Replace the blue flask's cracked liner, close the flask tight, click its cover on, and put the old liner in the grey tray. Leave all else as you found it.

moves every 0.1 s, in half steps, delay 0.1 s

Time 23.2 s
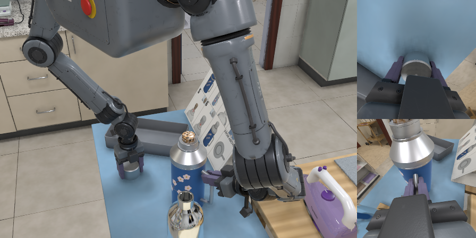C536 R517720473435543563570500572013e535631393 L451759518500600500412500452064e396632520

hold
hold
hold
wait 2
L500476500500502500500
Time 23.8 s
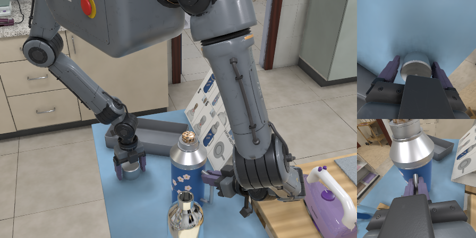C536 R517720473435543563570500572013e535631393 L452759518500600500412500452082e396632520

L500450500500506500500
L497426501500510500500
L497408501500512500476
L499398502500512500500
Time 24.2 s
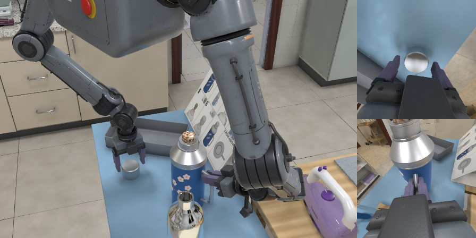C536 R517720473435543563570500572013e535631393 L451746518500600500410500457082e389629522

L500396500500512500500
L501394498500512500500e451462509
L501394498500514500500
L505396496500514500500
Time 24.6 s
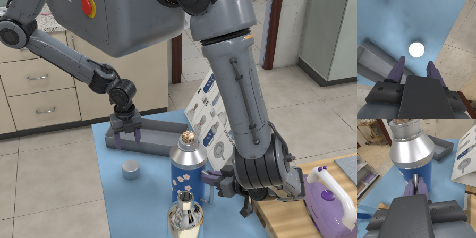C536 R517720473435543563570500572013e535631393 L452723518500600500406500465058e377620526

L513398492500514500500
L525402483499512502500
L537406476499512502500
L550416468500514500500
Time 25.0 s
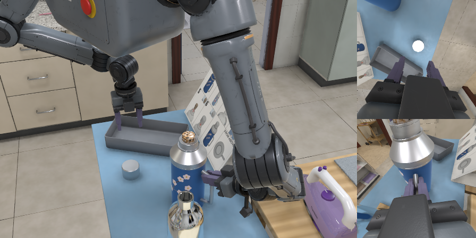C536 R517720473435543563570500572013e535631393 L456701515500600500403500475058e372617521

L561428461500514500500
L575444456502512501500
L582456448502512501500
L585468448500512500500
